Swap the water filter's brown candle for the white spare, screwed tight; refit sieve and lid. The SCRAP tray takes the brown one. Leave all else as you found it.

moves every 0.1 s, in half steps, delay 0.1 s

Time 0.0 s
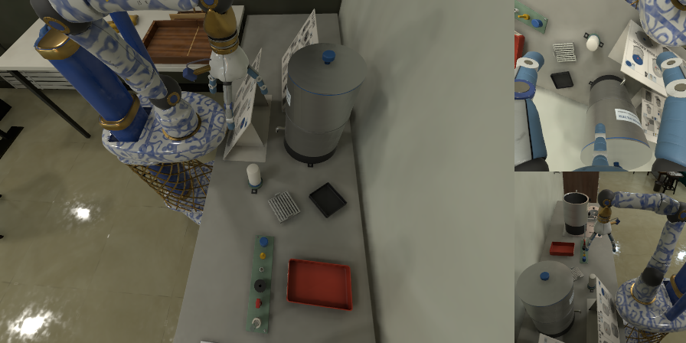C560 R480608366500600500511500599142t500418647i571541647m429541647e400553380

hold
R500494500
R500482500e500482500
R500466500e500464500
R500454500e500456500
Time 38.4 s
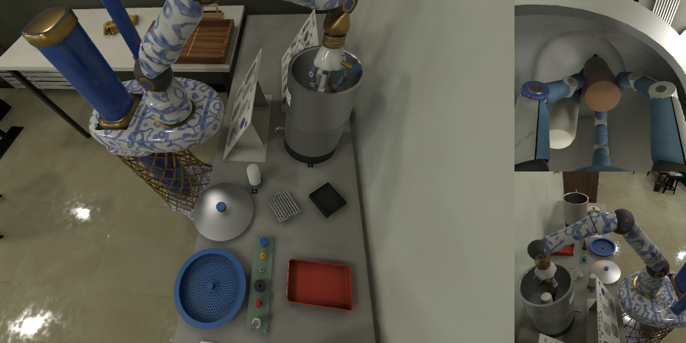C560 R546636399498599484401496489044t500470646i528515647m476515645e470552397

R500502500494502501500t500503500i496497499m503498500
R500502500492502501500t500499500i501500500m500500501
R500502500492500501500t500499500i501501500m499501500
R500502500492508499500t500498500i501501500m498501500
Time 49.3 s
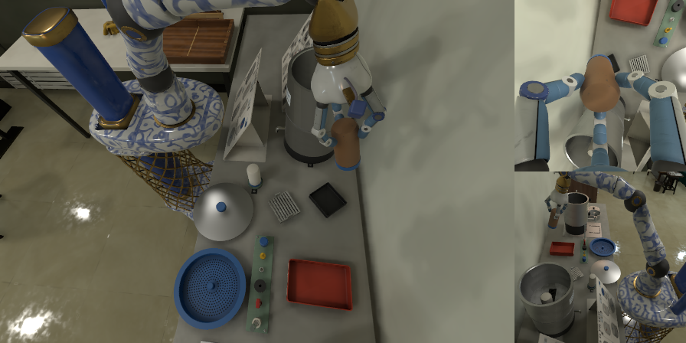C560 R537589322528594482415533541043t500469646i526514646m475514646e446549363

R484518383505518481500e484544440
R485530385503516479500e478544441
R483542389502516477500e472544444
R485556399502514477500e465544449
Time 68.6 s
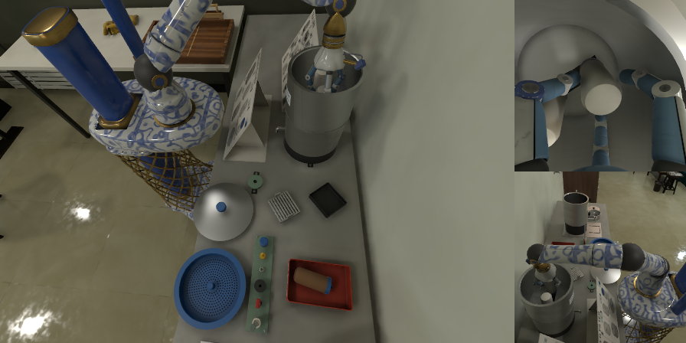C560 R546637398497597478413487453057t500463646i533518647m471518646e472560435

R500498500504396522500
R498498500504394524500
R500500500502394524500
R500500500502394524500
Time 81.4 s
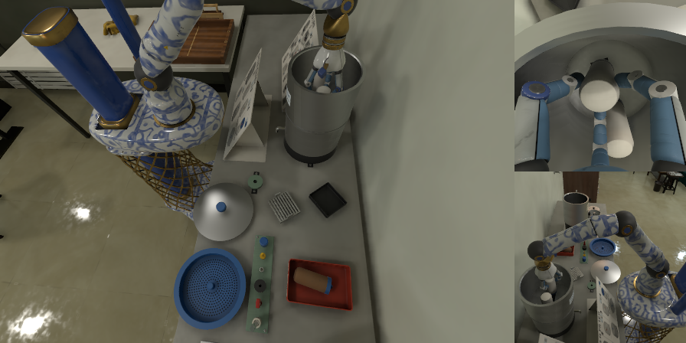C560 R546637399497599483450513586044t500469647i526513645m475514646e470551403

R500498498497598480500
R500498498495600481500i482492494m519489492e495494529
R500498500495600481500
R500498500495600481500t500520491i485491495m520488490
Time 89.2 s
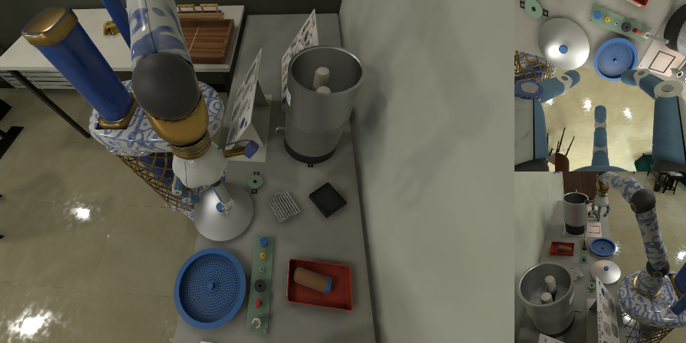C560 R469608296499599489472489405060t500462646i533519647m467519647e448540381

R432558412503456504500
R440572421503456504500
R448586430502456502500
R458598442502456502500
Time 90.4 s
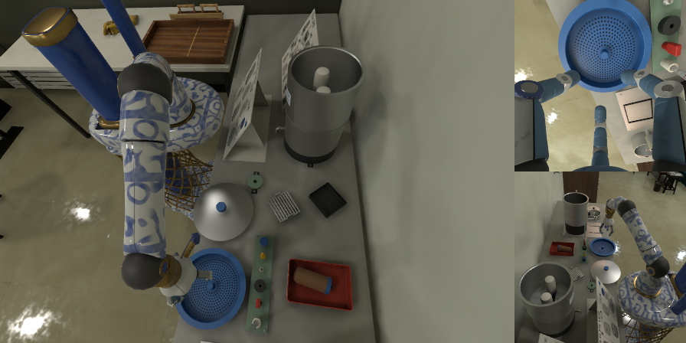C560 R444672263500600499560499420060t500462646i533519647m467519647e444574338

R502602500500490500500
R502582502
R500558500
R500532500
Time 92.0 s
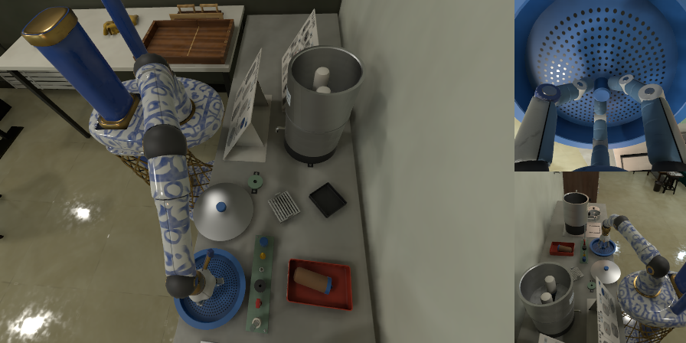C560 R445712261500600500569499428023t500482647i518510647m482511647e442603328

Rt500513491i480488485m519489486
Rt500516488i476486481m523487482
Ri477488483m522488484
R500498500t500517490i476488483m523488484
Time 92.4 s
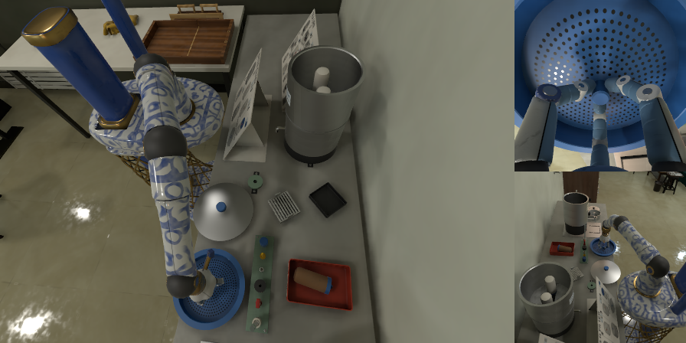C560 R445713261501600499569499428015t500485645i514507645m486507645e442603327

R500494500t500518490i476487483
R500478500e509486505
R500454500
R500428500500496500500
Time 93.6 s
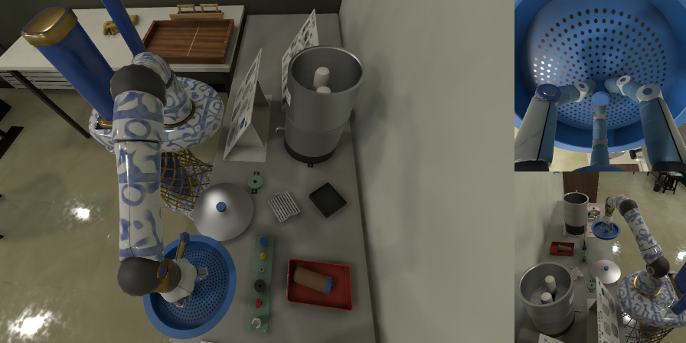C560 R445665261501600499580499440015t500485644i514507645m486507644e441572338

R511382518500482502500
R519384527502480502500e503456540
R527390538502478500500
R533396549500476500500
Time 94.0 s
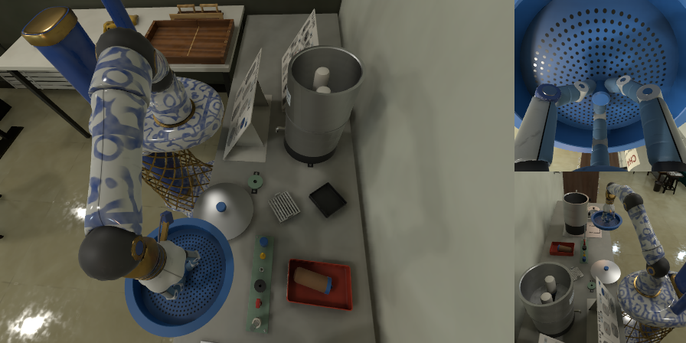C560 R448639265501600499588499453015t500485644i514507645m486507644e440561346

R539404560500476502500
R548416571502478502500
R556430580502478500500
R561444587500478500500
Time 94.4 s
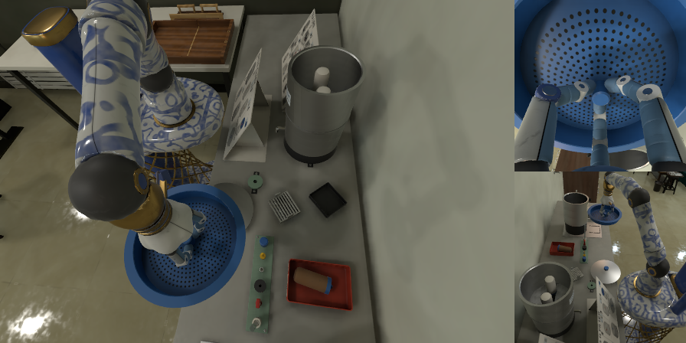C560 R458616281500600499596499471015t500485644i514507645m486507644e440549359

R565456595500478500500
R567468598502480502500
R567478598502482502500
R567488598502482500500
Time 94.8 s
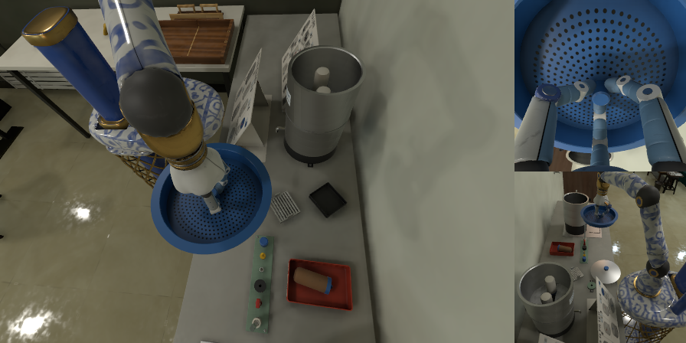C560 R470608299501600499599499485015t500486644i514507645m486507644e439539374

R570494600502482500500
R570498602502482500500
R567500598502484500500
R568500600502484500500
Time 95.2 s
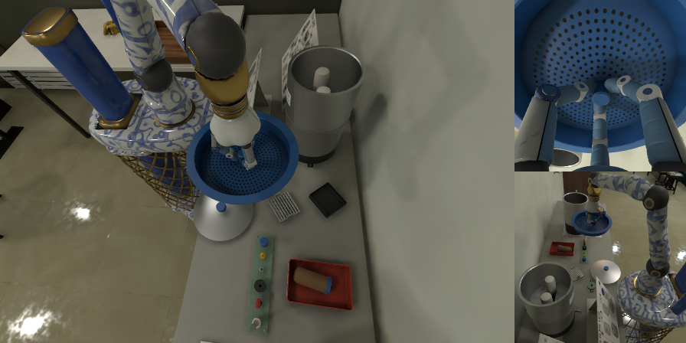C560 R487606324501600499600499500015t500486644i514507645m486507644e437535386

R567500598500484500500
R567498598500484500500
R567498598502484500500
R568498600502484500500
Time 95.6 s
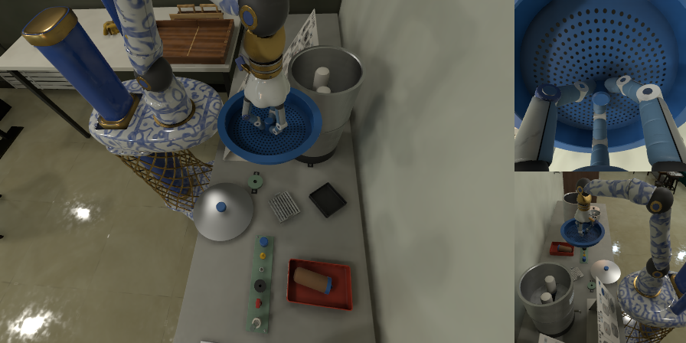C560 R502606345500600499599500512015t500486644i514507645m486507644e437533393

R568500600502484500500m533483472
R567500598502484500500
R567500596502484500500
R565500597500484500500
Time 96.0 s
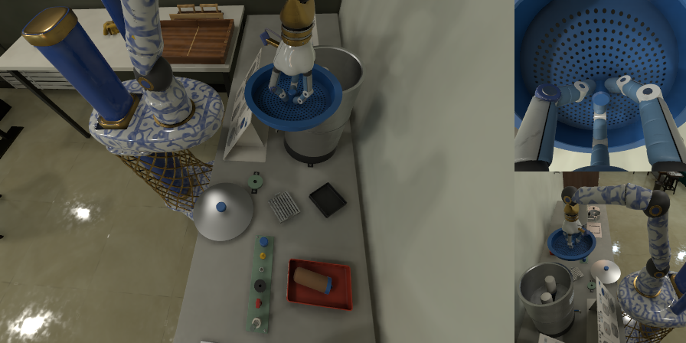C560 R516606365500600499597500523015t500486644i514507645m486508644e442534397

R565500599500484498500
R568500600502482498500
R567498598502482500500
R565498595502484500500
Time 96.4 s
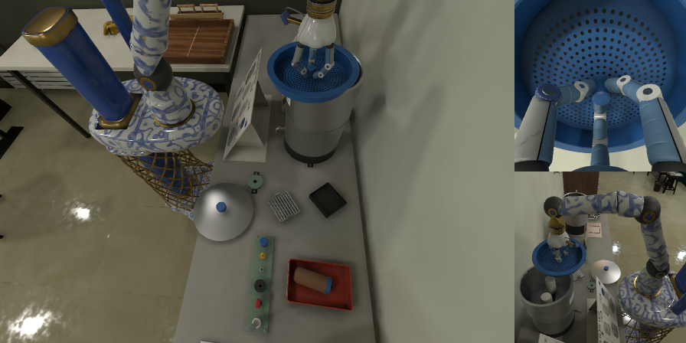C560 R533606390500600499593500537015t500486644i514507645m486508644e451538401

R560502589502486498500
R549510573500488498500
R537520553500492500500
R521532529
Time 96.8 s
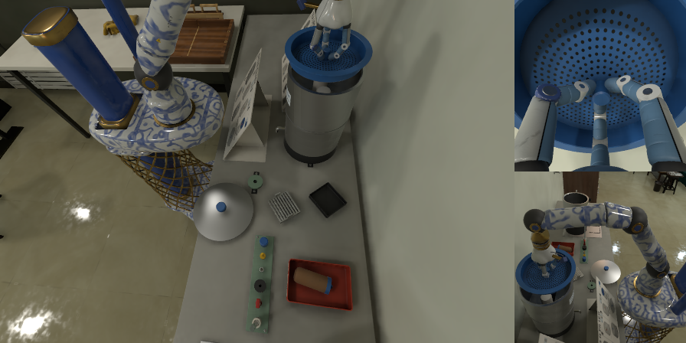C560 R545608408500600499589501546015t500486644i514507645m486508644e463545406

R510536512502498498500
R503520504
R498506500
hold
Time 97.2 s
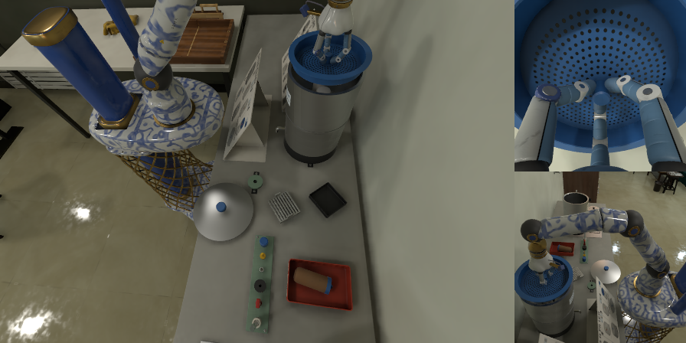C560 R547614411500600499588500547015t500486644i514507645m486508644e466547408

R500498498
R500500498
R498512498
R498524498
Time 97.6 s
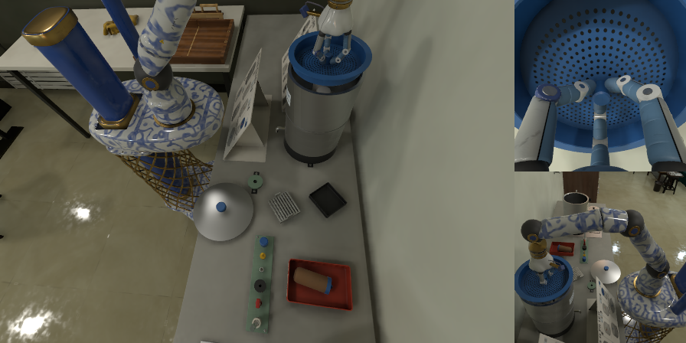C560 R547614411501600500588500547015t500486644i514507645m486508644e466547408

R500528498
R500530498
R498530500
R498528500
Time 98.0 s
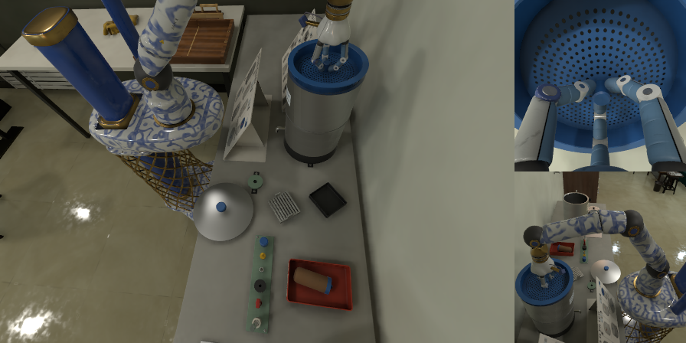C560 R547621410501600500588500547015t500486644i514507645m486508644e466547407

R500520500
R500514500
R500508500
hold
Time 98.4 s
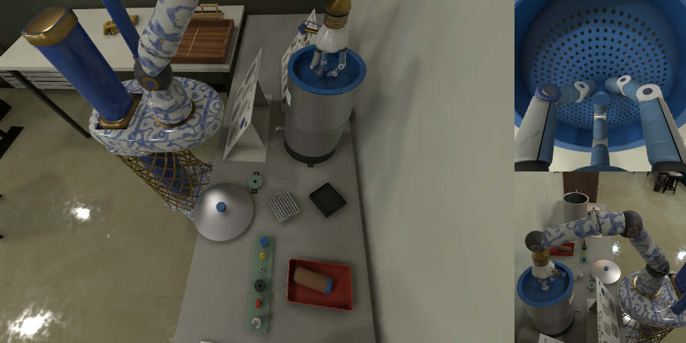C560 R547626410501600500588500547015t500486644i514507645m486508644e467548407

hold
Rt500519489i473485480m526486481
R498498500t500507497i490494495m510495495
R498496500t500499500i500500501m500500501
R500492500t500499500i501501500m499501500
R500476502t500499499i501501499m499501499
R498456500t500499499i501501499m499501499
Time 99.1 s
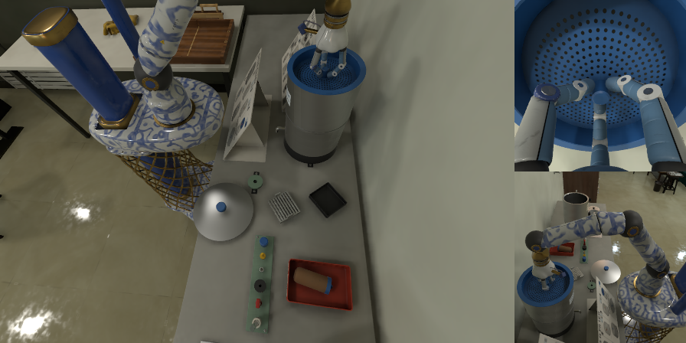C560 R547625410501600500588499547018t500484645i515508646m485508646e467548407

R491440495t500494500i506503500m496503500
R484432487t500486502i512507501m489506501
R467446471t500481502i515510501m485509501
R448466456t500479502i517511501m483510501
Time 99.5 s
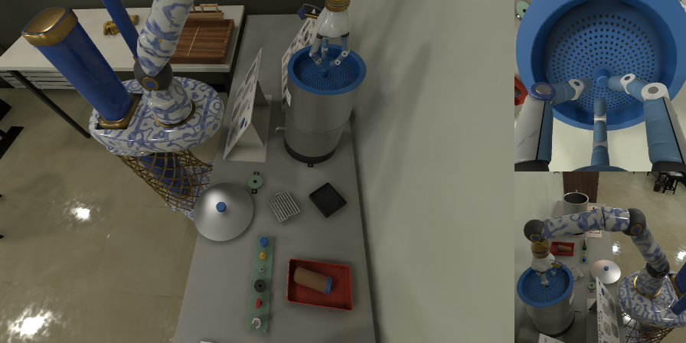C560 R545613409501600500588499547030t500477645i521511646m480511645e463545407

R429484439t500480501i517510501m482510501
R417496429t500484500i515509500m485509500
R410498424t500490500
R410498424
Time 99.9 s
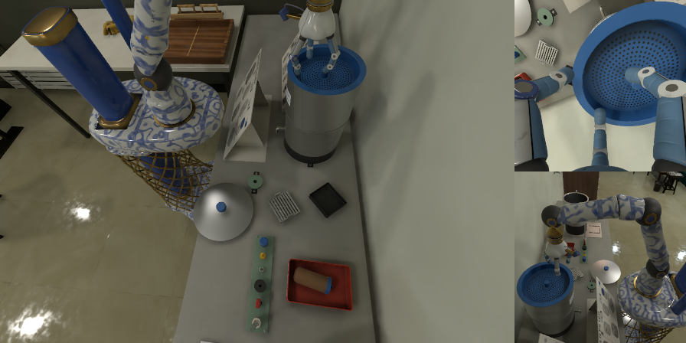C560 R530609396501600500588499547077t500453647i540523647m460523647e449537403

R408500424
R408500422
R410498422
R410500422
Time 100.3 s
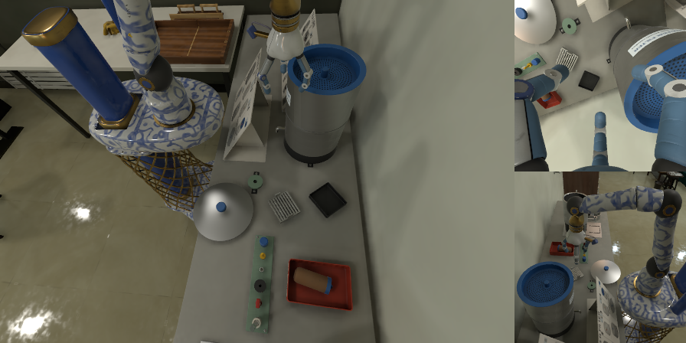C560 R510609379502600500588498547088t500448647i545526646m455526646e432531401

R410504422
R410508422
R412516424
R412524424
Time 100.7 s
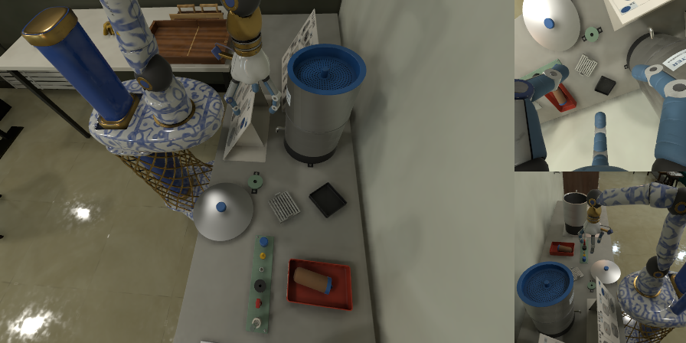C560 R489609362502600500588498547088t500448647i545526646m455526646e420529402

R414536425
R419548428498500502500
R424564434
R431576439
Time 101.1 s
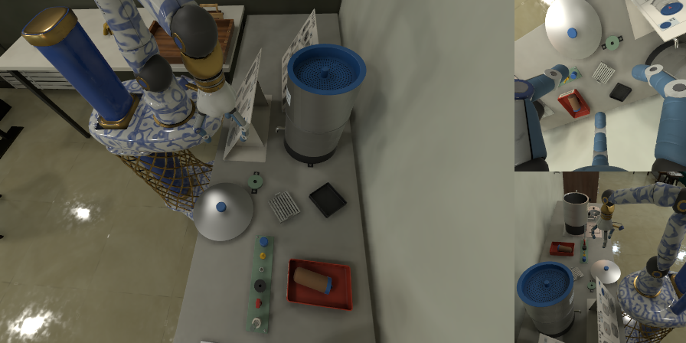C560 R470617346501600501588499547088t500448647i545526646m455526646e416529401

R442588447
R452600455
R462608466
R471612474
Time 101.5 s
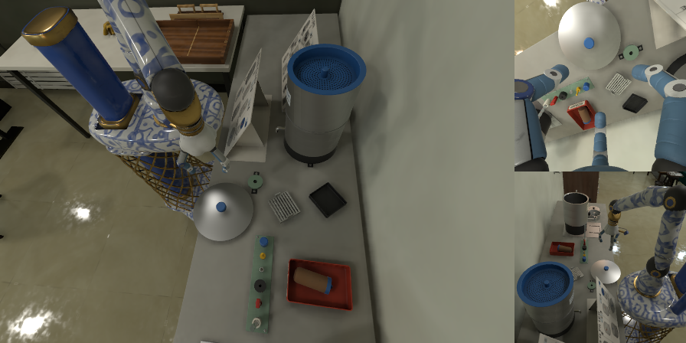C560 R457637335501600501588499547088t500448647i545526646m455526646e423530394

R481616481
R487618486
R495618493
R500618498
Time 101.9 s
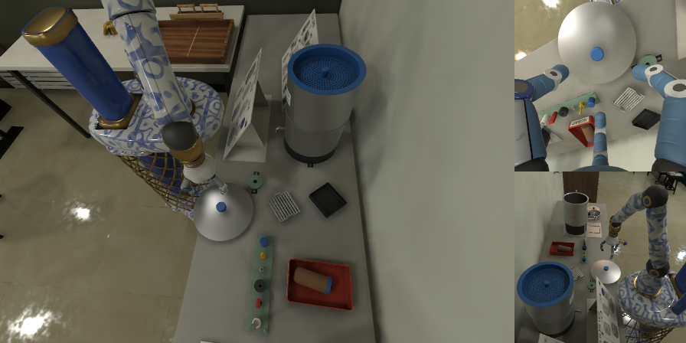C560 R452662330500600500588500547088t500448647i545526646m455526646e437537379

R502610500
R502596500
R502576502
R502554502500500498500
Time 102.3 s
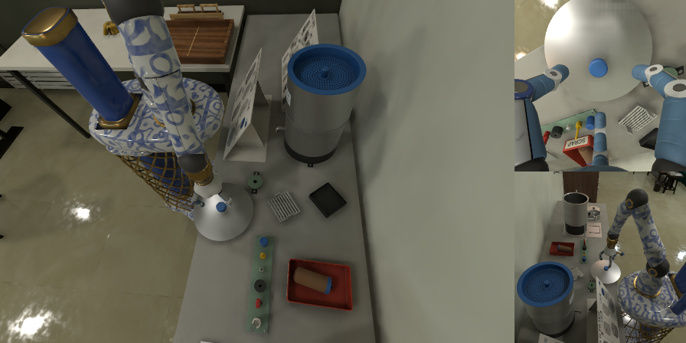C560 R451684330500600500588500547088t500448647i545526646m455526646e445549362

R502526500
R500506500
hold
hold
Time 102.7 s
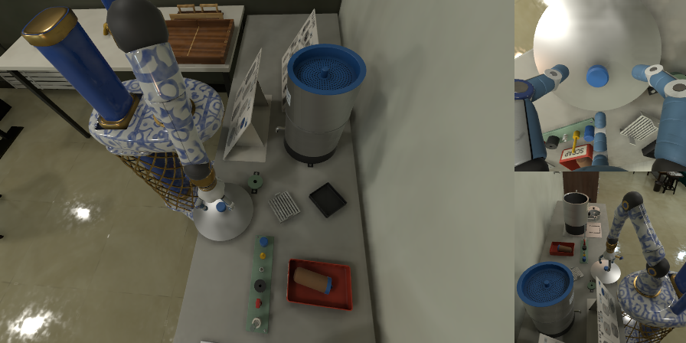C560 R451694330500600500588500548088t500448647i545526646m455526646e446554356

R501514496t500503500i497498500m503498500
R501530494t500508500i493496500m507495500
R501538494t500512500i490494500m511494500
R503538495t500512500i490494500m510494500
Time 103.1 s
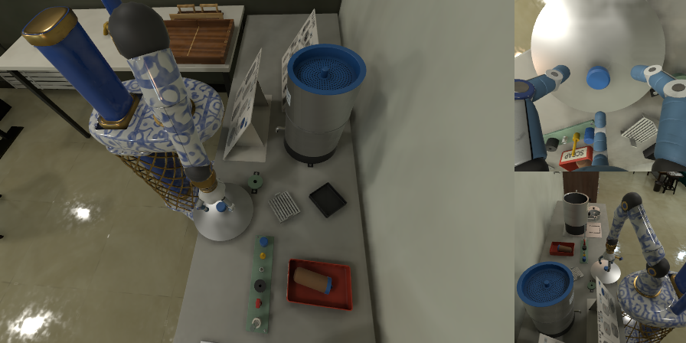C560 R452697329500600500588500547082t500451647i543525646m458524646e446556353

R501536496t500512500i490494500m510494500
R500530498t500512500i490494500m510494500
R500516500t500512500i490494500m510494500
R500504500t500512500i490494500m510494500
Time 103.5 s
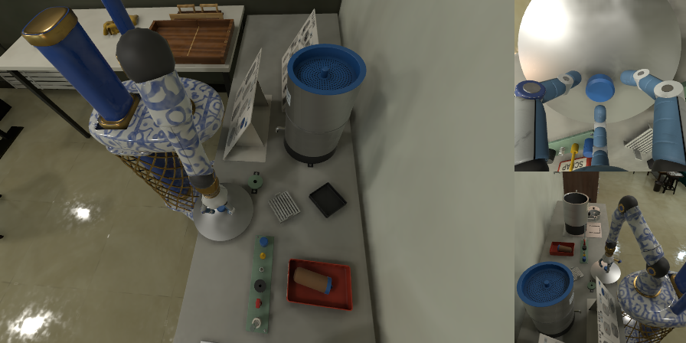C560 R452705329500600500588500548054t500466647i531518647m470517646e447563347

Rt500512500i490494500m510494500
Rt500501500i495497500m504498500
Rt500508495i489494494m509495495
Rt500518490i477486486m521488487
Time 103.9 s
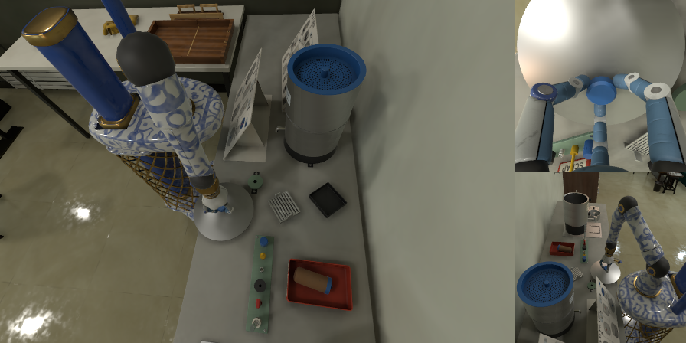C560 R452705329500600500588500548034t500476648i523514648m479512647e447563347

Rt500523487i473484482m526486483
Rt500522489
R500486500
R500466500i475483484
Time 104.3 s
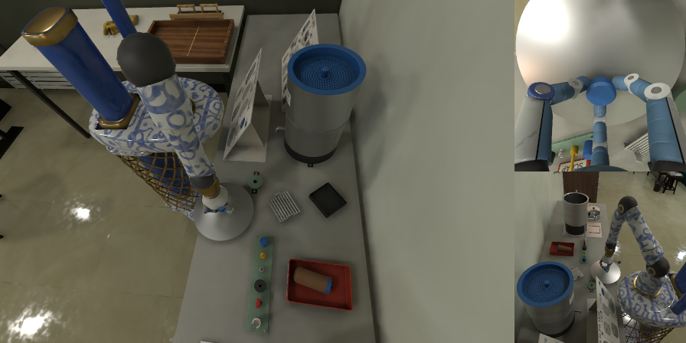C560 R452706329500600500588500548031t500477645i521513646m480511645e447564347

R498442500500498500500e503454544
R498418500500496500500t500522488i473482482m526485483
R500396500500494500500
R500386500500488500500t500525486i470480478m529484480
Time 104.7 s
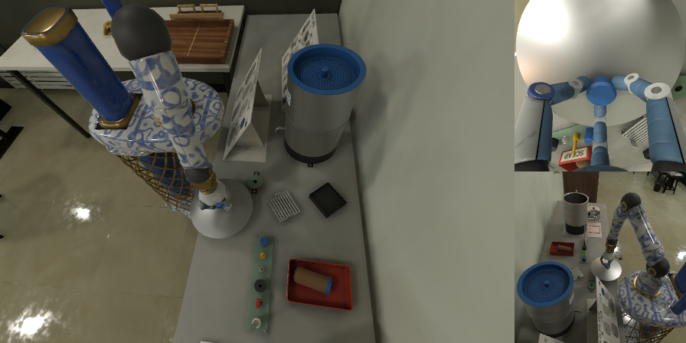C560 R452693328501600500587500549031t500477645i521513646m480511645e446554356

R500382500500486502500t500528484i467478474m533482476
R498378500500484502500t500529482i465477472m534481474
R500380502500484502500t500529483
R502380502500484502500
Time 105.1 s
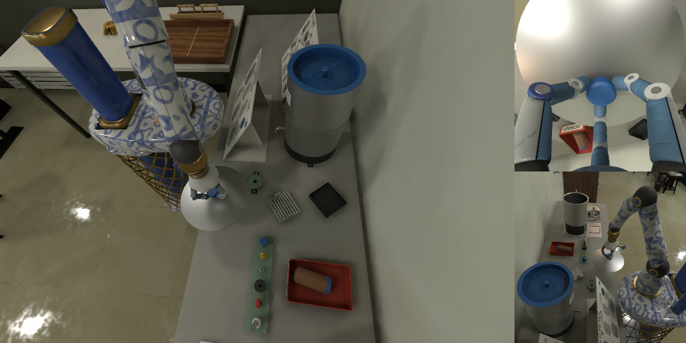C560 R452667329501600499582500557030t500478645i521513645m480511645e439539375

R505382503500484500500
R510380511500484500500
R519382517500482502500
R528386524500480502500
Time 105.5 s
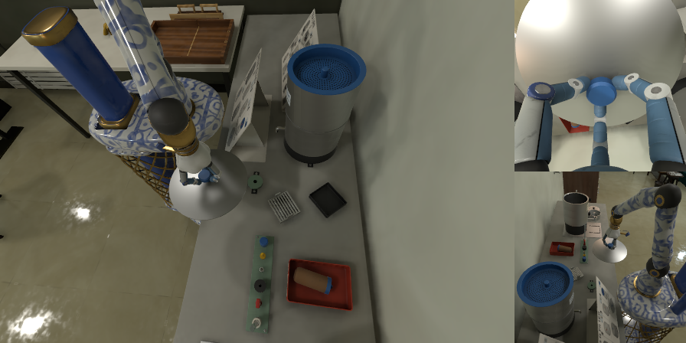C560 R453641330501600499575500567030t500478645i521513645m480511645e425531391

R538392530500480502500
R547398539500480500500
R559408549502480500500
R569420557502480500500
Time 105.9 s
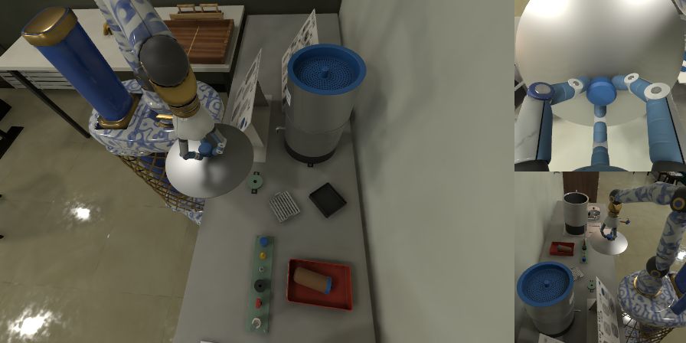C560 R461618337501600499564500577030t500478645i521513645m480511645e416529400

R576434564500478500500
R581446570500478500500
R585458571502482500500
R590470574502482500500
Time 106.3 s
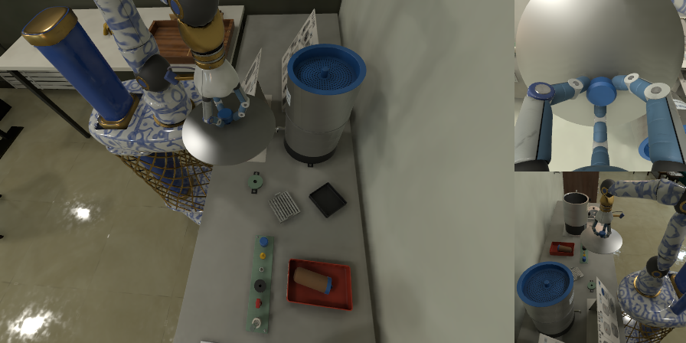C560 R477603351500600499551501586030t500478645i521513645m481511645e415528403

R592482578500482500500
R590490578500484500500i466476472m533481475
R588494576502486498500
R590498578502484498500
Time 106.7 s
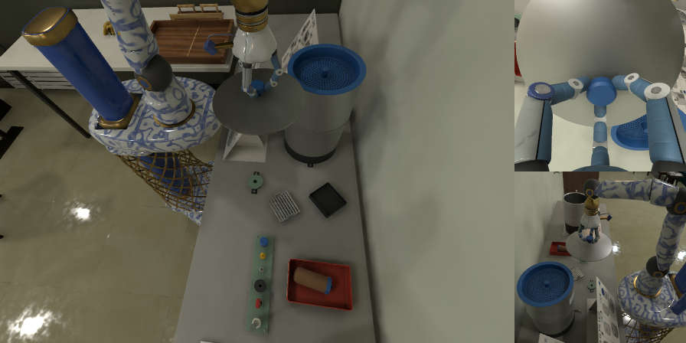C560 R497598368499600499539501592030t500478645i521513645m480511645e423529402

R590500578502484498500
R592500578502486498500
R592498578502486500500
R590498576500486500500
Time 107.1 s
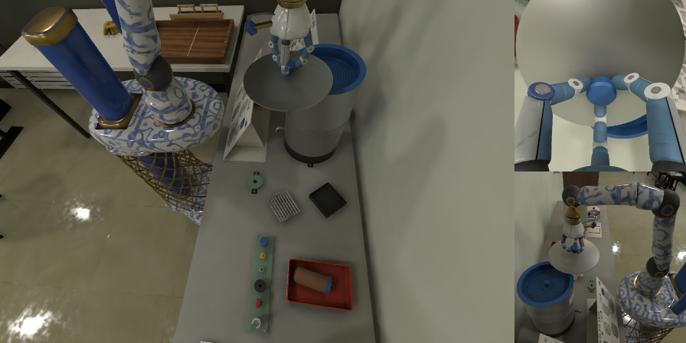C560 R517598385500600499528501596030t500478645i521513645m481511645e438532401

R588500574500486498500
R588500574502486498500
R576504564502486498500
R561512551502490498500
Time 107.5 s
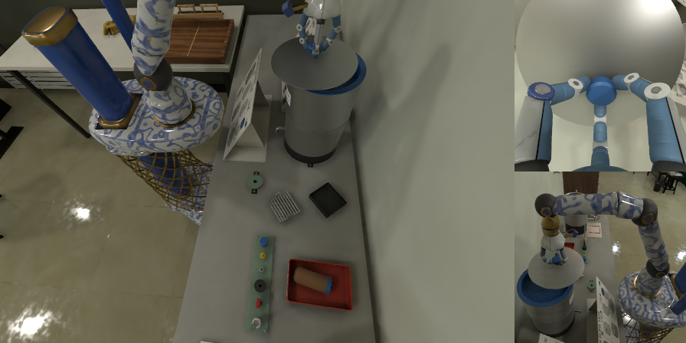C560 R537598402499600499518501598030t500478645i521513645m481511645e456541403

R540522534502494498500
R521534517500496498500
R509528507
R502512502
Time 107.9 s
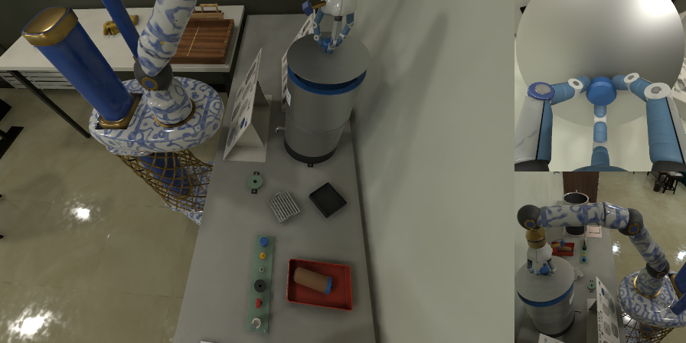C560 R547603410500600499512501599030t500478645i521513645m481511645e466547406

hold
hold
Ri466475471
R500502498
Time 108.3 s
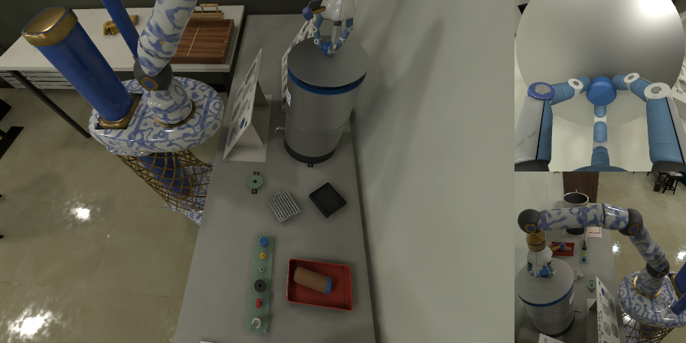C560 R547605411500600499512501599030t500478645i521513645m481511645e466547406

R499512496
R499518496
R500518498
R500516500
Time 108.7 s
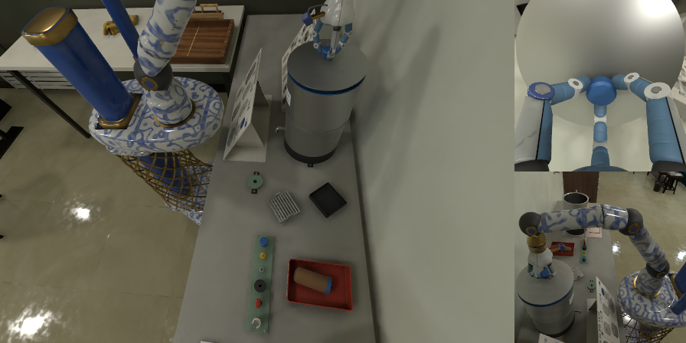C560 R547609410500600499512500599030t500477645i522512645m481511645e466547405

R500512500
R500508500
hold
hold
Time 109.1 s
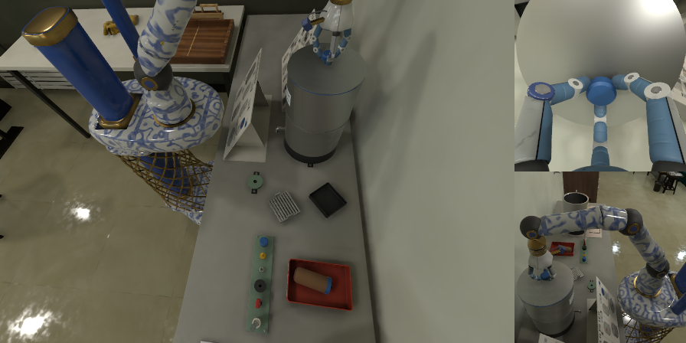C560 R547611410500600499512501599030t500477645i521512645m481511645e466547405

hold
Rt500515493i481486488m518489490
Rt500500501i499500500m501500500
R500496500t500499500i501500500m500501500
R498492500t500499500i501501500m499501500
R498476500t500499499i501500500m499501500
R494458501t500498499i501501499m498501499
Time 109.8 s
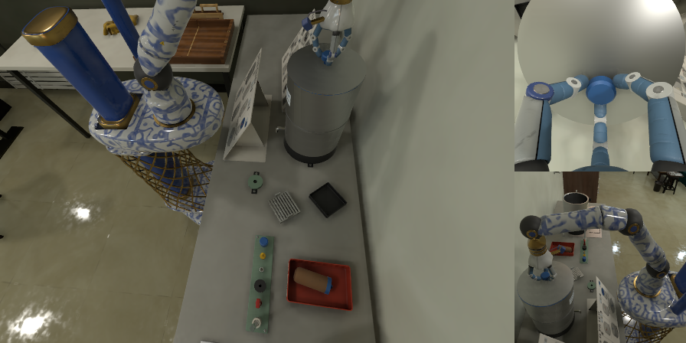C560 R547611410500600499512501599035t500475646i523513646m479512645e466547405

R482440501t500491500i508504500m492505500
R464430504t500485501i512507501m486508501
R438432506t500481501i516509501m483510502
R418438510t500481501i517510501m482510501
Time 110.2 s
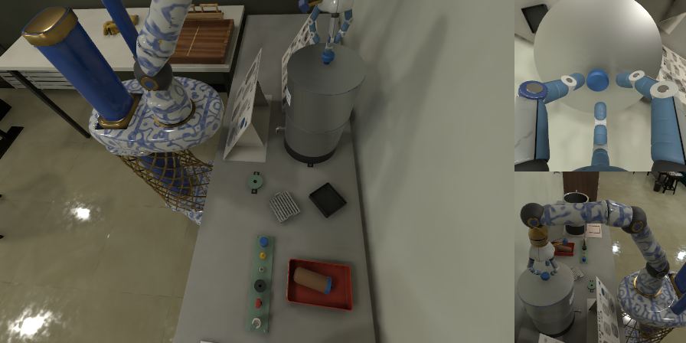C560 R543598410501600499512500599050t500466646i529517646m472516645e462544406

R415446510t500481500i517510500m482510500
R422456509t500486500i513508500m487507500
R442468506
R458478505
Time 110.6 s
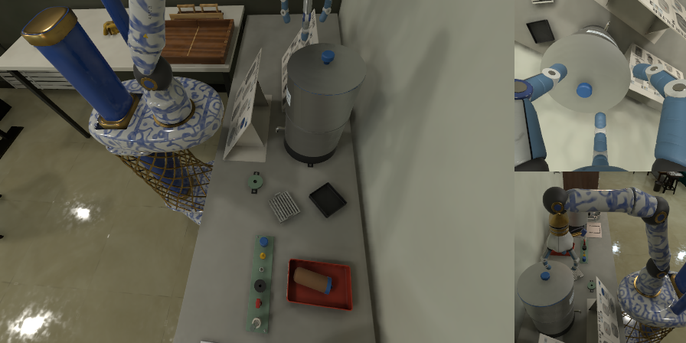C560 R525586413501600500512500599096t500443647i549528647m452528647e444535406

R478488504m498501500
R494496501
hold
hold
